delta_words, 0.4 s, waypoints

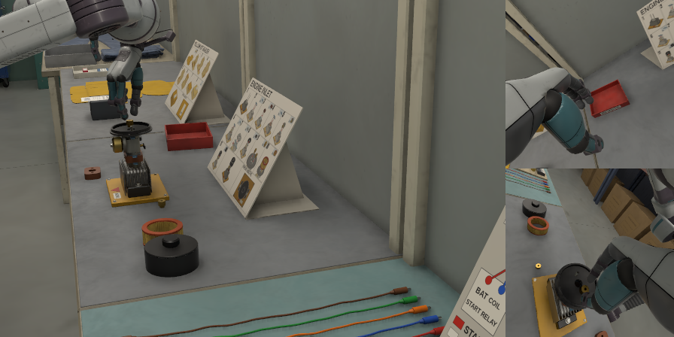R -343 406 1745, 2 100 -1, -45 0 -90, 10, tips 21 36 153, 23 80 154, 8 54 93. L -460 314 2151, 0 100 0, -95 0 -31, 70, tips 21 -13 153, 34 -103 155, 9 -103 154. Base. Camera 628, -1 31 95, 100 3 0

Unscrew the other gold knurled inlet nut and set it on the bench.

R near 2 cw 57 open 1t500500500i501499500m500500499 L up 1 near 1 tipaway 0 open 1t500500500i500500500m500500500 B500500500
